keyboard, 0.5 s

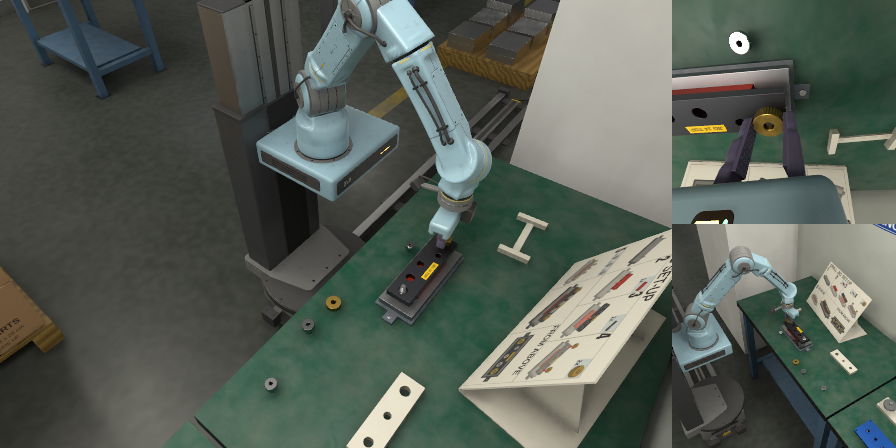R 224 735 685, 0 100 0, 52 0 86, 31. Base. Camera 1630, -2 72 70, 100 2 0

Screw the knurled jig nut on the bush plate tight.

> d6 s13 e60 x30
